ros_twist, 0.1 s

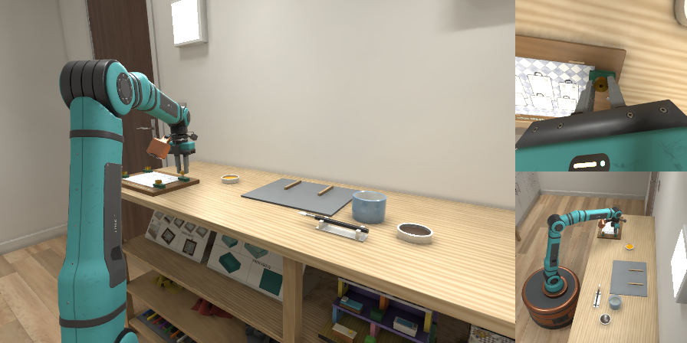R 504 538 903, 0 0 -100, 58 -82 1, 24. Base. Camera 36 -621 1180, 58 78 -23, 80 -60 -2

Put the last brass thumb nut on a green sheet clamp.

twist: {linear: {x: 0.000, y: 0.000, z: 0.000}, angular: {x: 0.00, y: 0.00, z: 0.00}}
gripper: {position: 0.000}
cmd_vel: {linear: {x: 0.000, y: 0.000}, angular: {z: 0.00}}
